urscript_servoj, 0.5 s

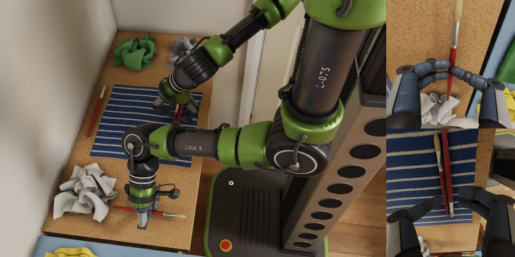R joints -41 -16 87 -37 -46 -117, 335 -60 804, 0 1 -100, -100 2 0, 24, tips 0 -21 130, 12 20 131, -12 20 131. L joints -11 -10 79 -40 -81 -70, 360 238 793, 0 0 -100, 3 100 0, 2, tips 0 10 129, 12 -10 131, -12 -9 131. Torso joints 803. Base. Camera 173 586 1697, 10 -56 -82, -99 -14 -3
servoj([-0.7171, -0.2769, 1.5160, -0.6445, -0.7966, -2.0417]) # right
rq_move(206) # right
set_thumb([0.000, -0.021, 0.130]) # right
set_index([0.012, 0.020, 0.131]) # right
set_middle([-0.012, 0.020, 0.131]) # right
servoj([-0.1909, -0.1660, 1.3862, -0.6999, -1.4096, -1.2214]) # left
rq_move(251) # left
set_thumb([0.000, 0.010, 0.129]) # left
set_index([0.012, -0.010, 0.131]) # left
set_middle([-0.012, -0.009, 0.131]) # left
set_torso([0.803])
set_base([0.000, 0.000, 0.0000])

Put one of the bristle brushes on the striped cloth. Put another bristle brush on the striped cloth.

servoj([-0.7091, -0.2729, 1.5207, -0.6415, -0.7988, -2.0559]) # right
servoj([-0.1958, -0.1716, 1.4018, -0.7015, -1.4103, -1.2380]) # left
rq_move(255) # left
set_thumb([0.000, 0.007, 0.128]) # left
set_index([0.012, -0.007, 0.129]) # left
set_middle([-0.012, -0.007, 0.129]) # left
